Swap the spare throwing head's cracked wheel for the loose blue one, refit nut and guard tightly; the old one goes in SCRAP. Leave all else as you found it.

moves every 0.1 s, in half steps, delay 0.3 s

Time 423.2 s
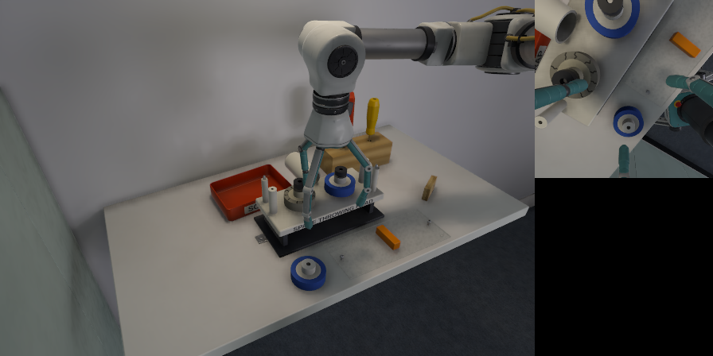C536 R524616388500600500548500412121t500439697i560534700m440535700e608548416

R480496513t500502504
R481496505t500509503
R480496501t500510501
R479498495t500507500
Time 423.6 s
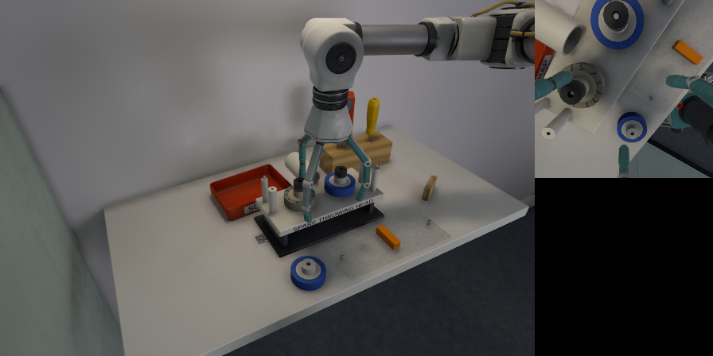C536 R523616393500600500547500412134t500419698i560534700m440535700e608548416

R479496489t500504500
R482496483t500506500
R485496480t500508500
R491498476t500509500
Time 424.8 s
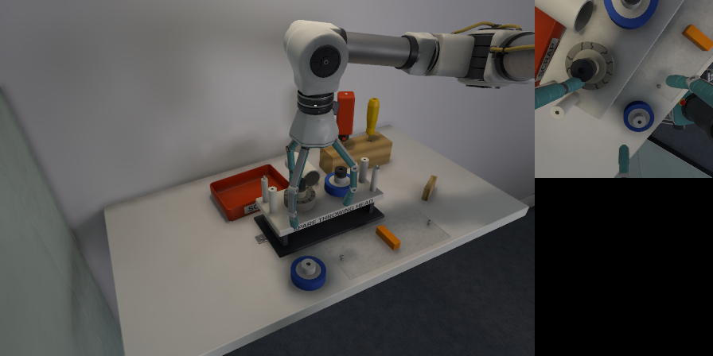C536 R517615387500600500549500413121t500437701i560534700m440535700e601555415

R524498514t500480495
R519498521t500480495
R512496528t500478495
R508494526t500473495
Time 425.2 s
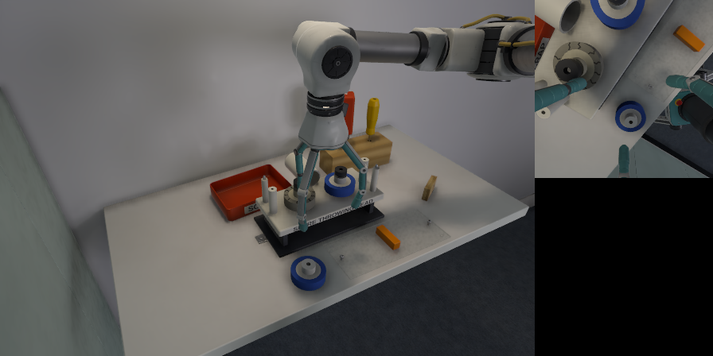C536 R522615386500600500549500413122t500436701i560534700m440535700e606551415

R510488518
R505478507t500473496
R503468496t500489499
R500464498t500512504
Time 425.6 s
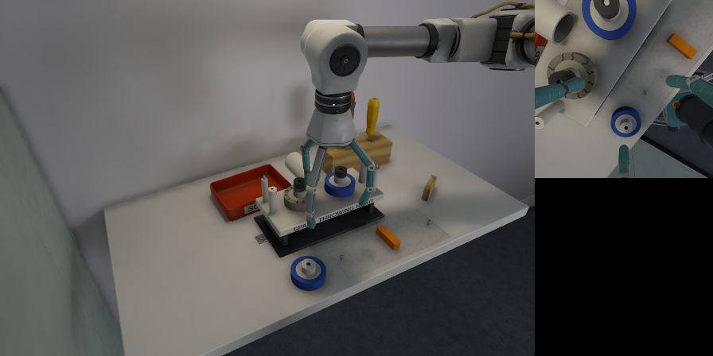C536 R525615389501600500548499412127t500429698i560534700m440535700e609546416

R491468507t500520504
R476478525t500518503
R457490544t500509501
R449500559
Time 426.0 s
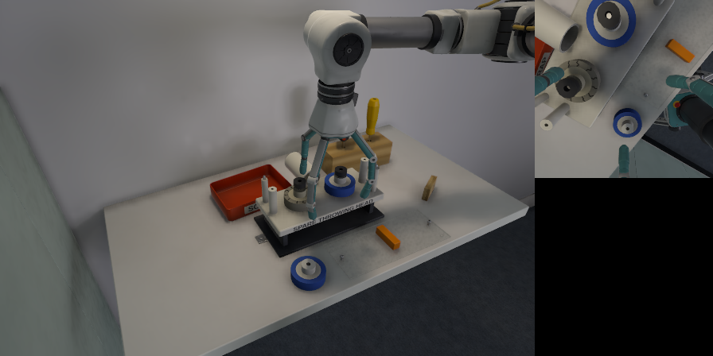C536 R525611390500600500548500412135t500417698i560534700m440535700e609545417

R444512564
R451522557
R466530539
R481528521
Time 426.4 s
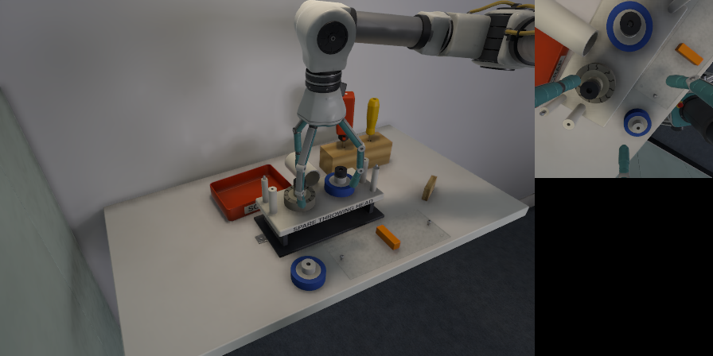C536 R518609398500600500548500412126t500430699i560534700m440535700e603551416

hold
hold
hold
hold
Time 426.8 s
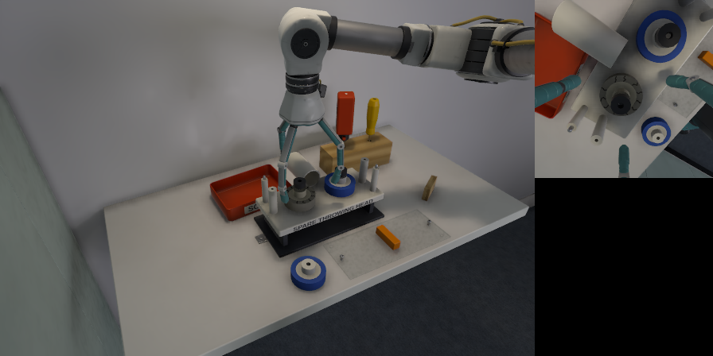C536 R512614405500600500548500412126t500430699i560534700m440535700e599554415

Rt500514500i489494500m510494500
Rt500529500i475486500m525485500
Rt500527500i475486500m524486500
Rt500522500i479488500m520488500
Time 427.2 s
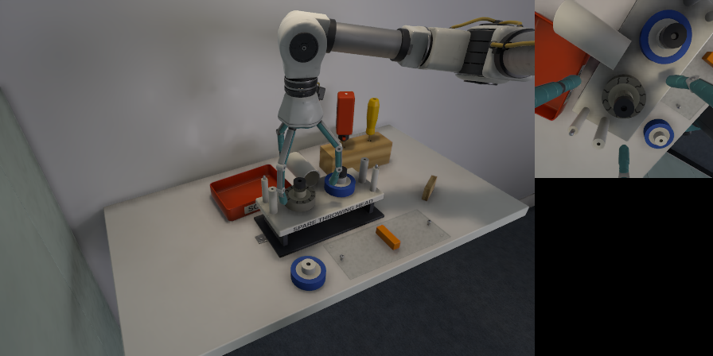C536 R512615405500600500548500412119t500434700i557533700m442533700e600554415

Rt500519500i483490500m517490500
hold
hold
Rt500501500
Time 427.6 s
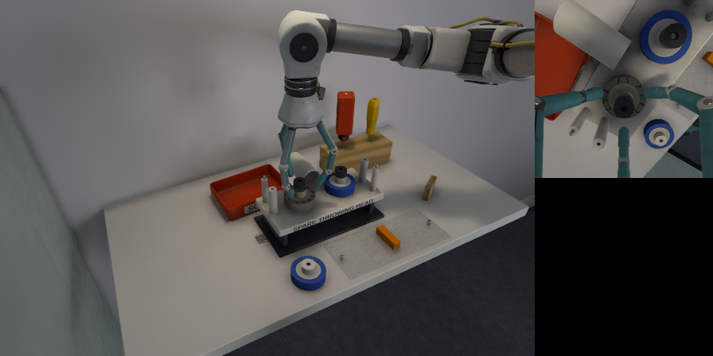C536 R512615405500600500548500412050t500469700i527516700m472516700e600554415

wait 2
R501498496500502500500m501500500
R501498496500506500500
R501498496500514500500
R500498498500524500500
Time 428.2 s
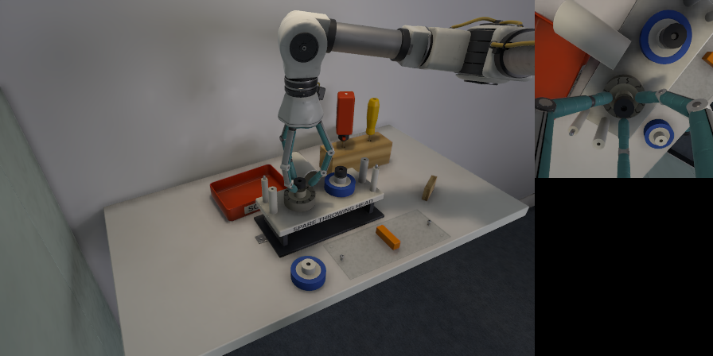C536 R512615405500600500547500412036t500476700i521512700m479512700e600554415

R500498498500544500500
R500498498500566500500
R503498496500594500500
R503498496500616500500e501518494
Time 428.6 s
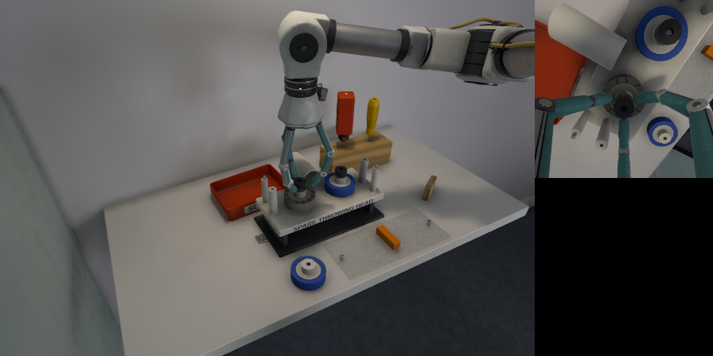C536 R512615405500600500536500407036t500476700i521512700m479512700e599555415

R501498496500632500500
R501498496500630500500e502504498
R501498496500594500500
R502496498500552500500
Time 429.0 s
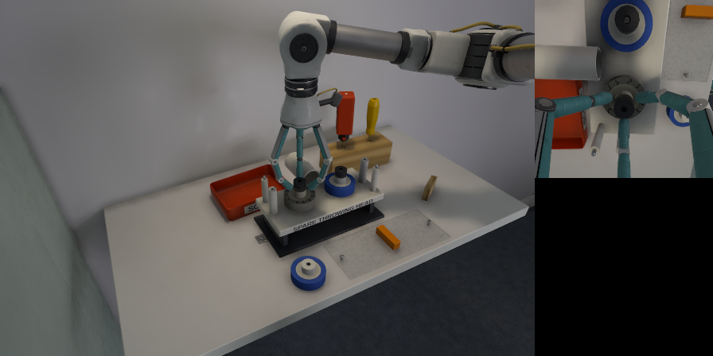C536 R512615405500600500475500403036t500476700i521512700m479512700e599557414

hold
hold
hold
hold
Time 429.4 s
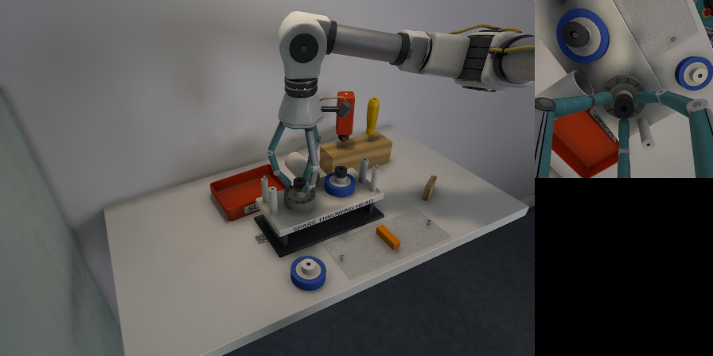C536 R512615405500600500438500421036t500476700i521512700m479512700e599557415

R501498496500496500500t500505500i495497500m504497500
R501498496500494500500
R501496496500486500500t500505500i495497500m504497500
R501496496502478500500t500505500i495497500m505498500
R500496498502456500500t500503499i496498499m503498499
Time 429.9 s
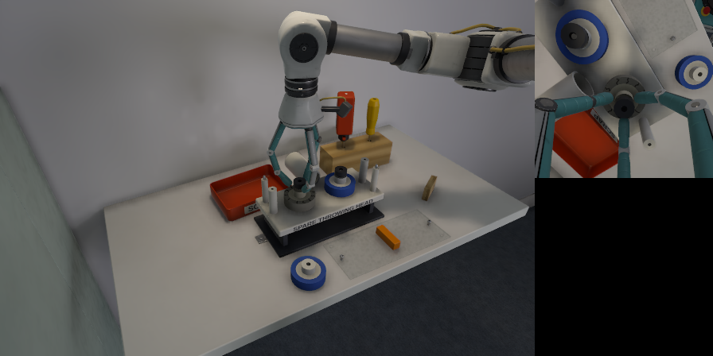C536 R512615405500600500439500421027t500480700i517510700m482510700e599557415

R500498498500434500500t500507497i490494496m510495496
R500498498500406500500t500512495i484489492m517492493
R501496496500386500500t500513496i483488492m519492493
R501496496500372500500
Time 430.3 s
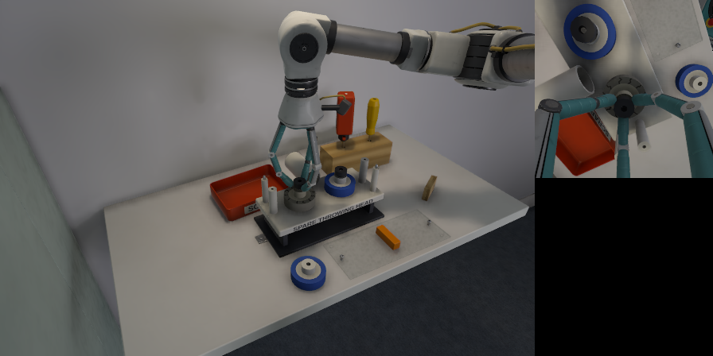C536 R512615405500600500458500409023t500482699i514510700m483508699e599556415

R501494496500366500500m518493494
R501494496500364500500m518494494
R503494496500364502500i484488493
R503496496500364502500
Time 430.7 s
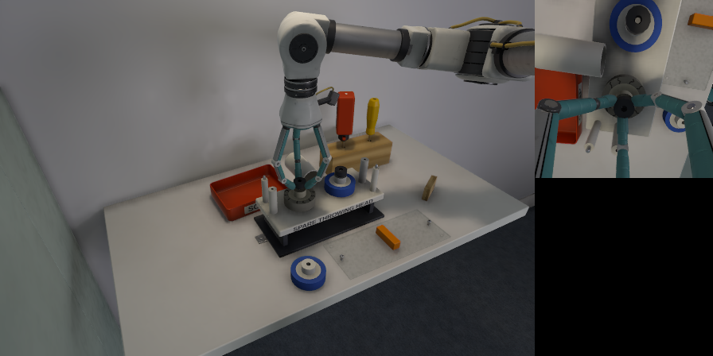C536 R512615405500600500526500403021t500483699i514509699m484507699e599554416

R503494496502364500500
R502494498502364500500
R502494498502364500500
R502494498500364500500t500512496i484488493m519495494
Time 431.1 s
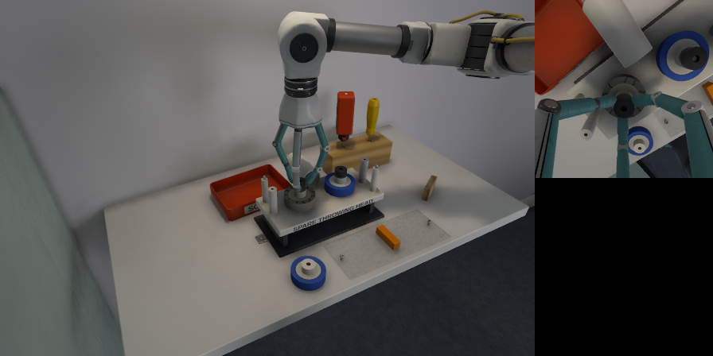C536 R512615405500600500587500450021t500483699i514509699m485507699e600551416

R502494498500366500500
R500496498500366500500
R500496498500366500500
R500494498500364500500
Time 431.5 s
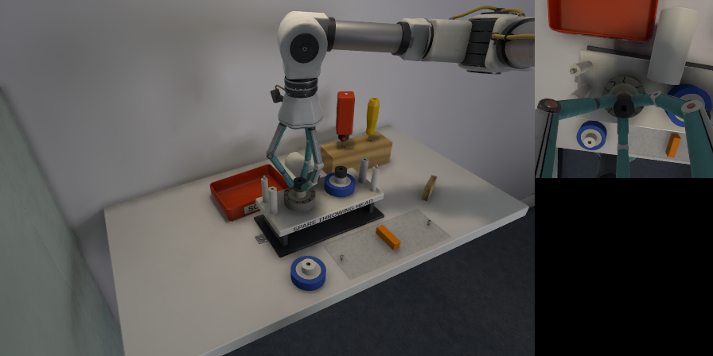C536 R512615405500600500596500526021t500483699i515509699m485508699e600549417

R500494498500364500500
R500494498500364500500
R500494498500364502500
R500494498500364502500
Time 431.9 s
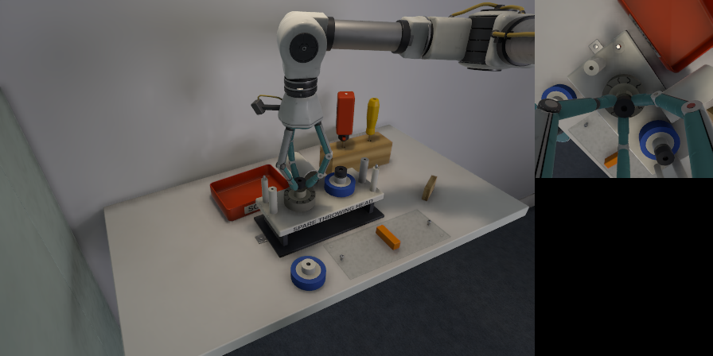C536 R512615405500600500550500587021t500483699i515509699m485508699e600548417

R500494498500364500500
R500498498500364500500
R501498496500364500500
R501498496500364500500
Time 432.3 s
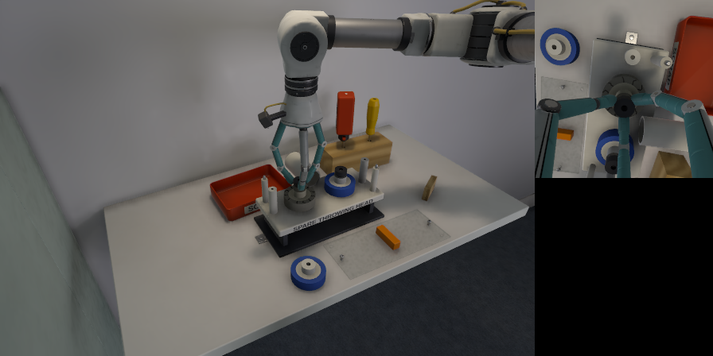C536 R512614405500600500473500596021t500483699i516508699m486509699e600546418

R499496496500372500500i481491493m516494494
R499496496500408500500
R501498496
hold
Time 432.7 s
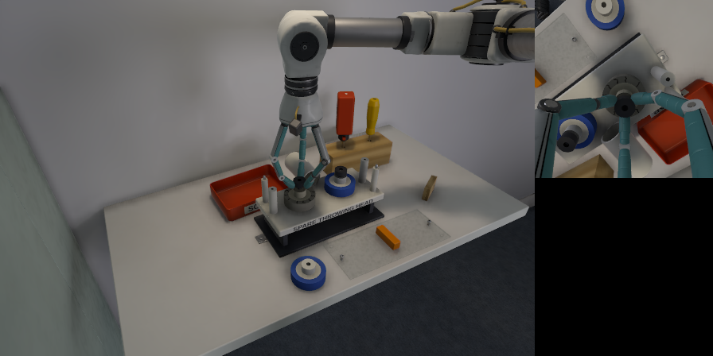C536 R512615405500600500413500550021t500484698i516508699m487509699e600546418

hold
Rt500511497m516492494
hold
R501494496
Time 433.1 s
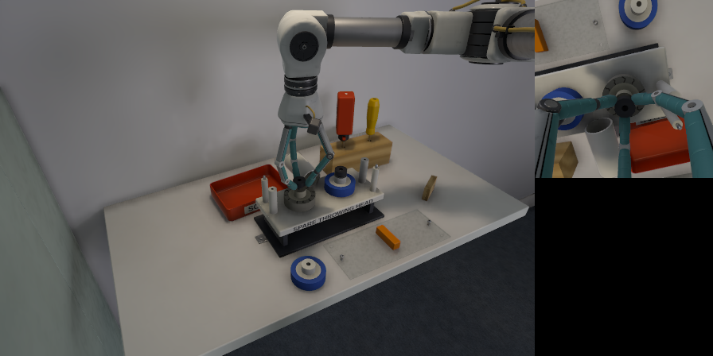C536 R512615405500600500405500530021t500484698i516508699m486509699e600545418

R501490496
R501486496
R501484496
R501486496
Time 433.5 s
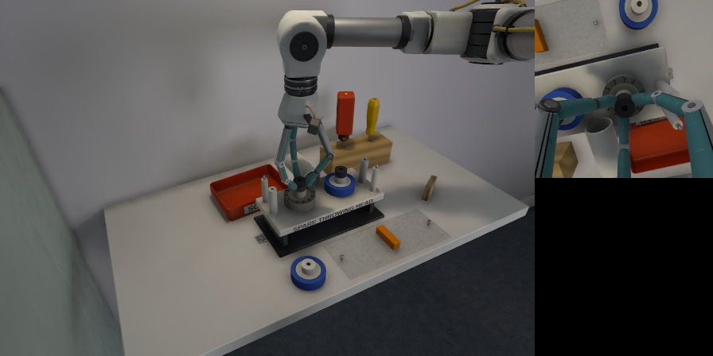C536 R512614405500600500405500530021t500483699i516508699m486509699e600545418

R500490498i481491493
hold
hold
hold
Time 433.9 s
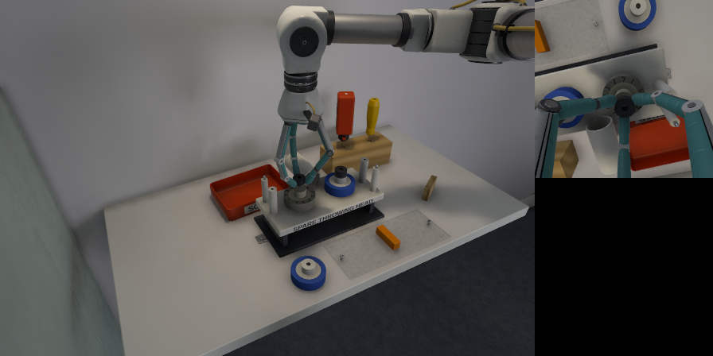C536 R512612405500600500405500530021t500484699i516509699m486509699e600545418

R499488496500514500500
R493478493500530500500
R474474484500556500500
R453478473500576500500
R435482464500594500500
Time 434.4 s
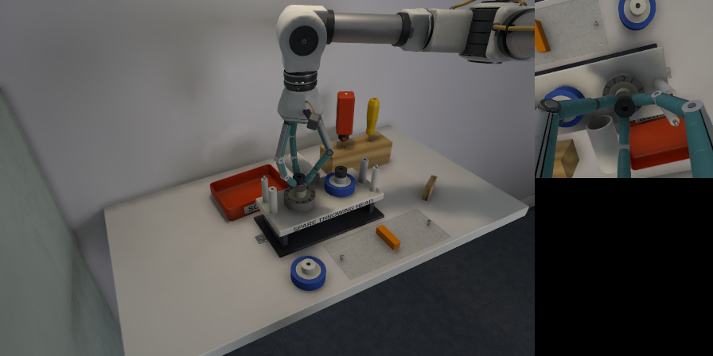C536 R512612405500600500406500534021t500484699i516509699m486509699e599545418

R425484459500602500500
R422486456502608500500
R420488454502608500500e413518487
R420494454502608500500e417504488
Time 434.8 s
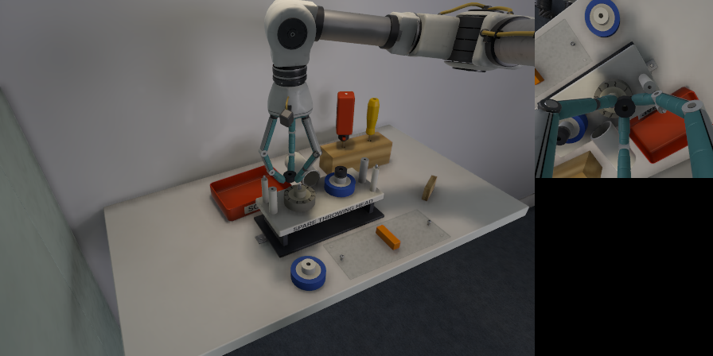C536 R504608401500600499430501571021t500484699i516509699m486509699e588552417

R420504456500608500500t501510497i480491493e421496488
R420526456500608502500e426506483
R425552459500604502500
R440584467500582502500
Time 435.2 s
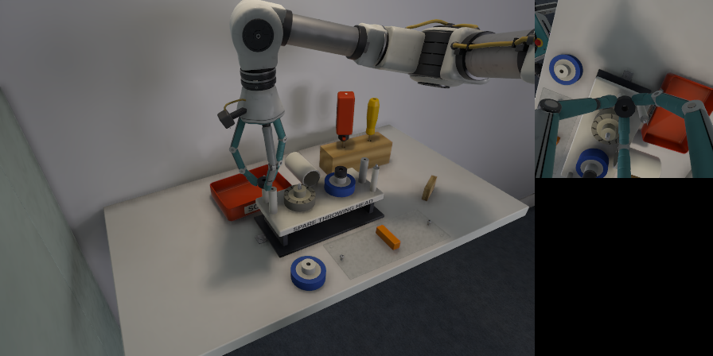C536 R490607394500600500485500599021t500484699i516509699m486509699e572554414

R461610478502556502500
R482624487502530500500
R493622493
R499604496500504502500
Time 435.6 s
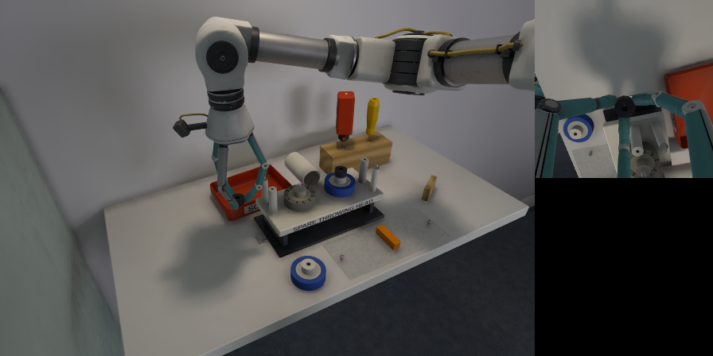C536 R478617388500600499539501592021t500484699i515509699m486509699e563559410

R503580496
R502554498
R503536496
R500520498
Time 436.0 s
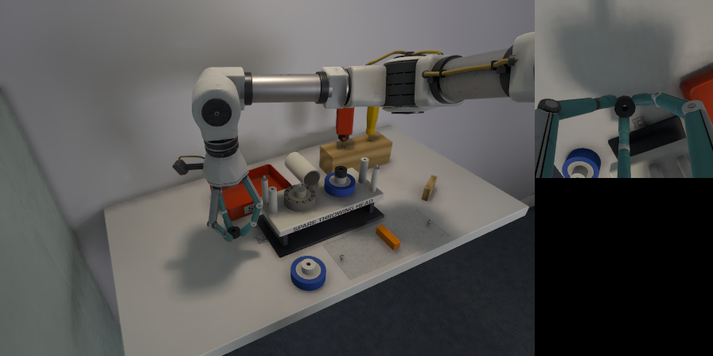C536 R476637387500600500547500588021t500484699i515509699m486509699e563566407

hold
R500500498t501509498m516493494
hold
hold
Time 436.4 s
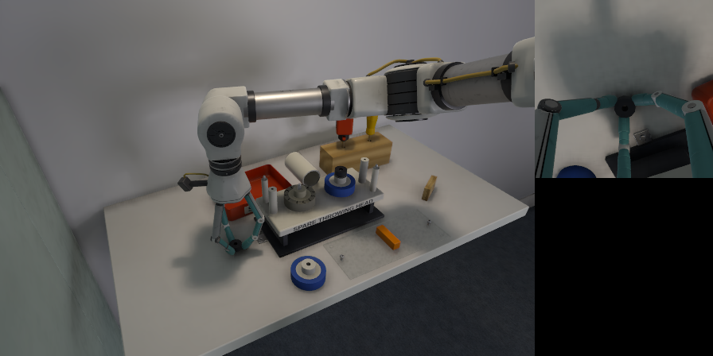C536 R476644387500600500547500588021t500484699i515509699m486509699e564568406

Rt500505498i490496496m508497497
Rt500500499i500500501m500500501
Rt500499500i501500500m499500500
Rt500498500i501501500m499501500
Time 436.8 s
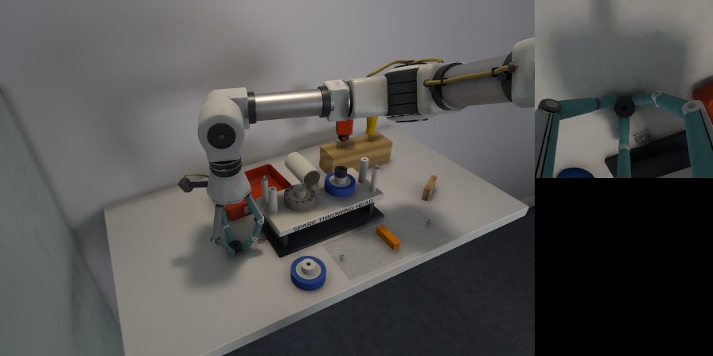C536 R476644387499600500547501588021t500483699i515509699m486509699e564568406

Rt500498500i501501499m499501499
Rt500497500i502501500m498501500
Rt500493500i506503500m493504500
hold
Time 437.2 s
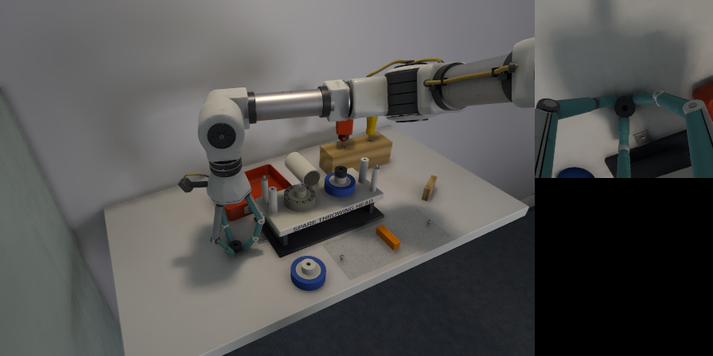C536 R476644387499600500547501588026t500481699i517510700m484510699e564568406

Rt500495501
hold
R501486496
R501470496
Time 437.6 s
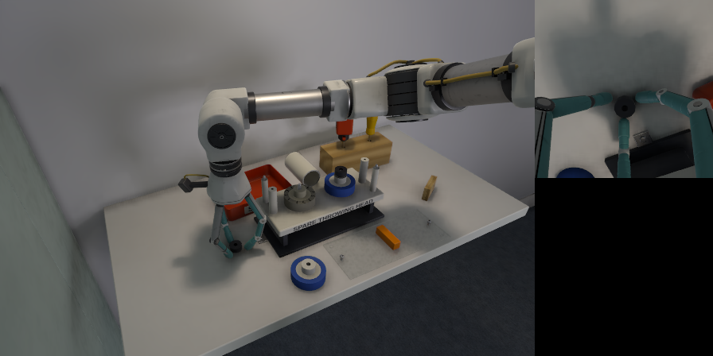C536 R476644387499600500547501588040t500474699i523513700m477513699e564568406

R500442498
R502414498
R504390499
R510372501500502498500
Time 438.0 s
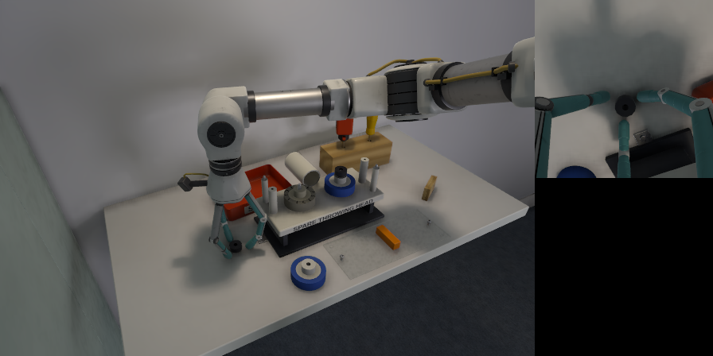C536 R476641387499600500547501588042t500472700i523513700m477514699e564566407

R523372509
R546378519500504498500
R572400533500508500500
R596426545500510500500
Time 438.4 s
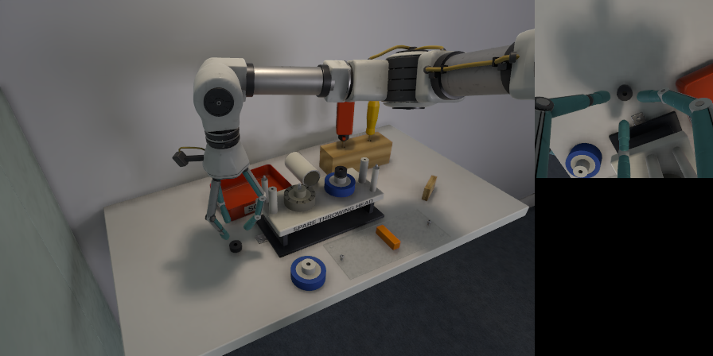C536 R477623387499600500548500588042t500472700i523513700m477514699e563559410

R611456553500512498500
R619476556500512498500
R615498554498512498500
R606524550498512500500
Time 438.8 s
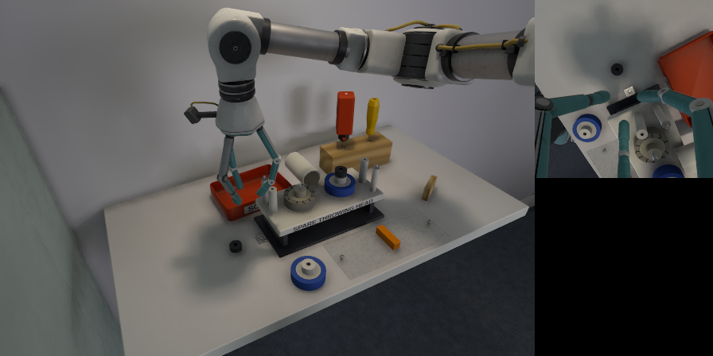C536 R489608393499600500551500586042t500472700i523513700m477514699e577551416

R584546537
R549560521
R523560507500502498500
R506550501
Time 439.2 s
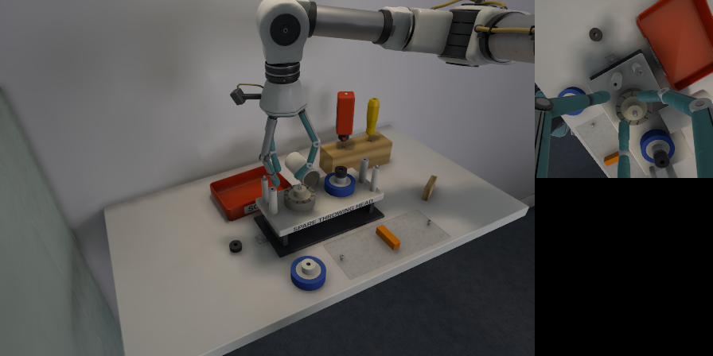C536 R508609403499600500557501582042t500473700i523513700m477514699e597543419

R502534498
R501516496
hold
hold
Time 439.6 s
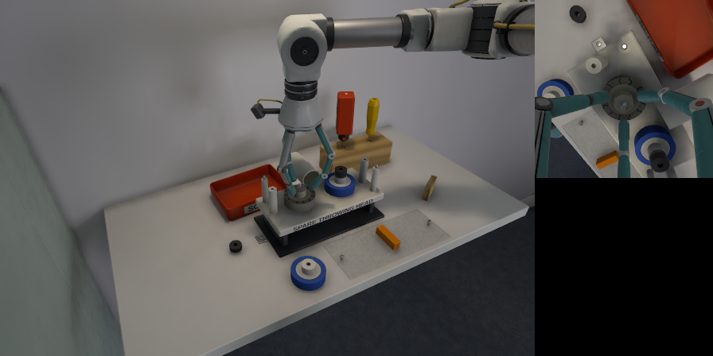C536 R512618405500600499558500581042t500473700i523513700m477514699e600544418

hold
Rt500503500i497499500m502499500
Rt500506500i495498500m504498500
Rt500506500i495497500
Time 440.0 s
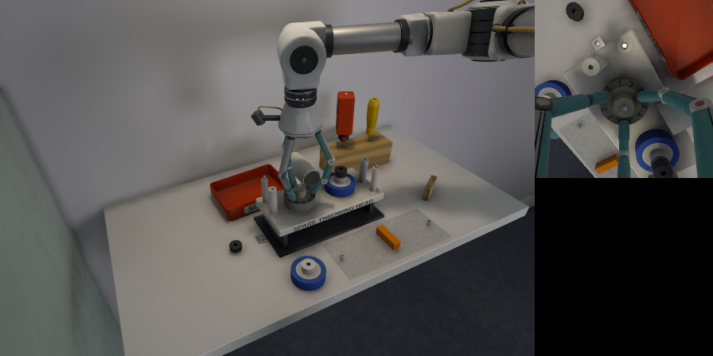C536 R512620405500600499559500581041t500473700i523513700m477514699e600544418

Rt500506500i496497500m504498500
Rt500506500i496497500m503498500
Rt500506500i496497500m503498500
Rt500501500i499500500m503498501
Rm503498500
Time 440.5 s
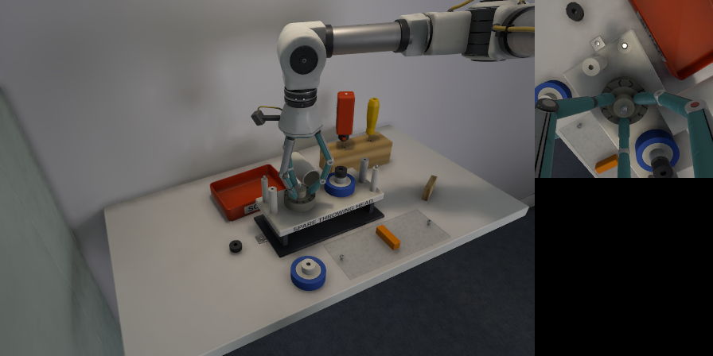C536 R512620405500600499558500581028t500481700i518510700m482511699e600544418

Rt500503499i498499499m500499500
Rt500509497i490494497m507496497
Rt500514495i484490494m514492494
Rt500514495i484490494m515492494
hold
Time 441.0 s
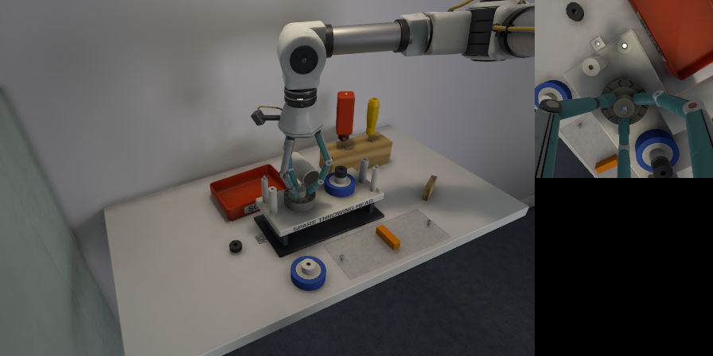C536 R512620405500600499558500581024t500483700i516510700m484509699e600544418

Rt500513496m514491495
hold
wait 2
R502482498
R502462498
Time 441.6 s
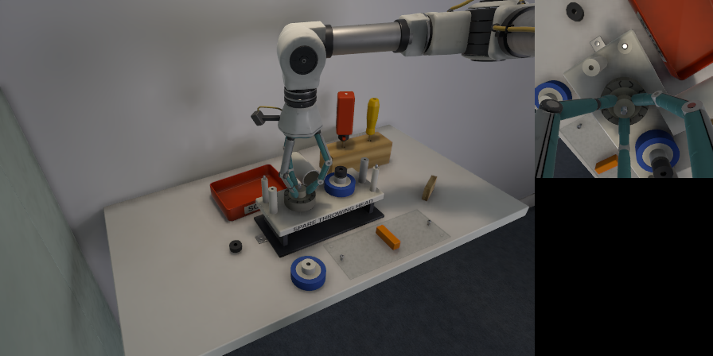C536 R512620405500600499558500581022t500484699i516509699m485509699e600544418

R502432498t500514496i483490494
R498410500t500516495i481489492m517489493
R479406519t500517494i479488491m519488492
R453416542
R428444566m521488492
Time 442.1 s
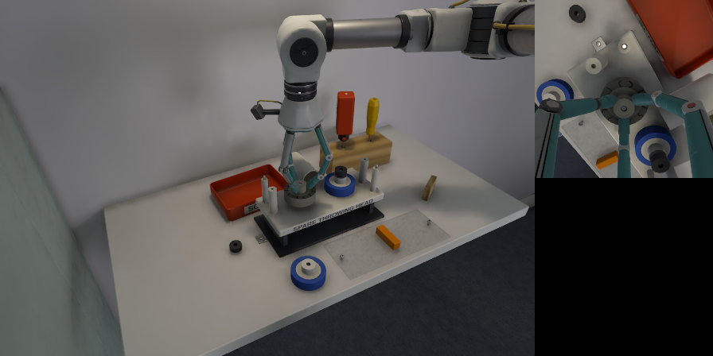C536 R512613405500600500559500581022t500484699i515509699m485509699e600542419

R411468580t500512497i486491495m515492495
R406492589t500513496i484490494m516490494
R406510587t500515495i481489492m519488492
R415540580t500517494i479488491m521487491
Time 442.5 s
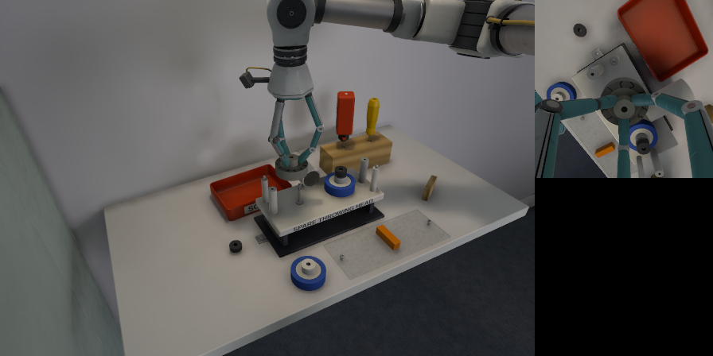C536 R504601413500600499559501581021t500485699i515509699m485509699e589544419

R427568568
R451592547t500516495
R472598528i480487492
R488586512
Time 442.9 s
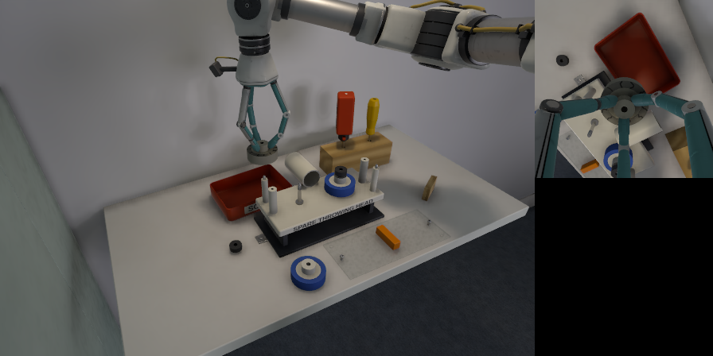C536 R488604428501600498559501581021t500485699i515509699m484509699e574548416

R497564504
R500534498
hold
R503502496
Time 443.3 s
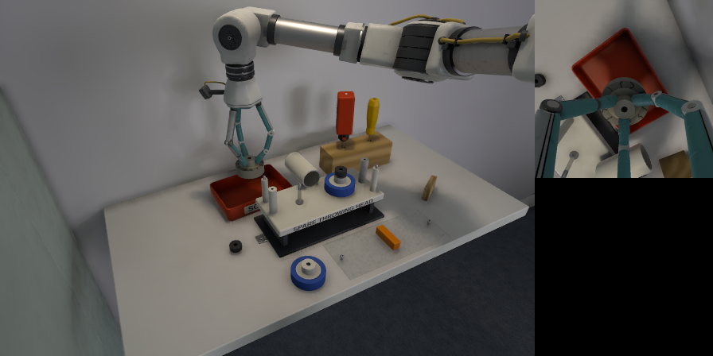C536 R483620433501600499559500581021t500485699i515509699m484509699e570553414

hold
hold
hold
R501508496
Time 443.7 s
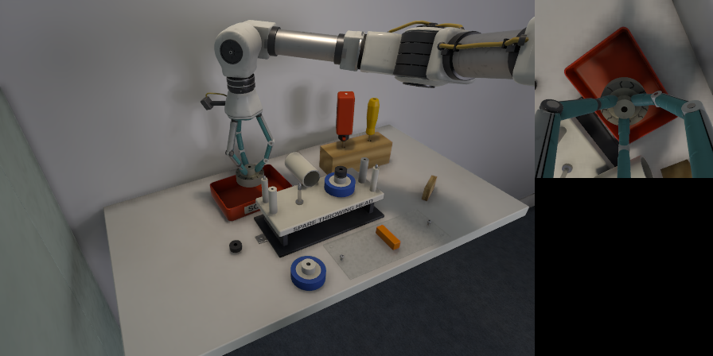C536 R483624433500600499558500581021t500485699i515509699m484509699e570554414

R499524496502500498500
R499542496
R499552496502500498500
R501550496
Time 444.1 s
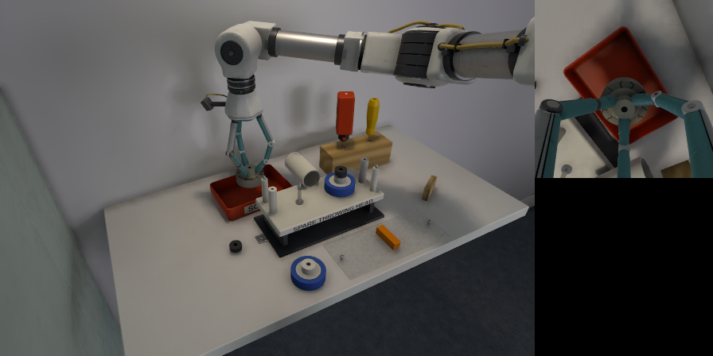C536 R483625433500600500559500581021t500485699i515509699m484509699e570554414

R503542496
R502528498
R502520498
hold
